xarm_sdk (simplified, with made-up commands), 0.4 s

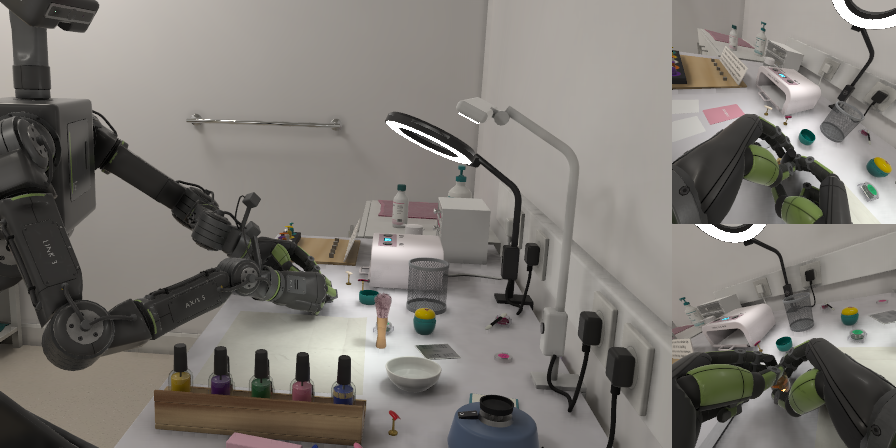R 556 -49 19, 25 78 -58, 97 -21 14, 24, tips 15 28 124, 23 68 126, 7 66 125, -10 43 56, -22 42 51. L 551 -39 55, 70 -43 -57, -53 -85 -1, 11, tips 15 -33 125, 24 -59 125, 6 -60 125, -10 -40 66, -22 -39 59. Base. Camera 419 -1368 455, 13 97 -21, 99 -13 3
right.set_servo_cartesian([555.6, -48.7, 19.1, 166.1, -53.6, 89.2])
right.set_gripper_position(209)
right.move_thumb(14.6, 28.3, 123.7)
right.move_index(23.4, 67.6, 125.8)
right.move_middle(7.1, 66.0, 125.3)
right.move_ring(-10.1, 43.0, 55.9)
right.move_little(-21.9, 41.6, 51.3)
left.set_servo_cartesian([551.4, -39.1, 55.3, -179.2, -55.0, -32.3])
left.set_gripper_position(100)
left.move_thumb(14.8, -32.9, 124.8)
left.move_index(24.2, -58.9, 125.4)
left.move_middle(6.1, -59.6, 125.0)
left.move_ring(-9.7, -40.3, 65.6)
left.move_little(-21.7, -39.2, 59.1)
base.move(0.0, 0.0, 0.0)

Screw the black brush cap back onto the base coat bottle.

right.set_servo_cartesian([555.3, -48.2, 17.8, 166.2, -53.5, 89.0])
right.set_gripper_position(76)
right.move_thumb(18.4, 57.6, 112.5)
right.move_index(21.3, 48.9, 119.4)
right.move_middle(7.0, 54.4, 121.2)
right.move_ring(-10.2, 43.2, 55.7)
right.move_little(-21.2, 40.8, 52.1)
left.set_servo_cartesian([551.5, -39.3, 55.3, -179.2, -55.0, -32.3])
left.set_gripper_position(0)
left.move_thumb(22.9, -83.4, 92.8)
left.move_index(19.2, -34.9, 113.5)
left.move_middle(4.2, -36.2, 111.1)
left.move_ring(-9.7, -40.3, 60.5)
left.move_little(-20.5, -40.2, 55.8)
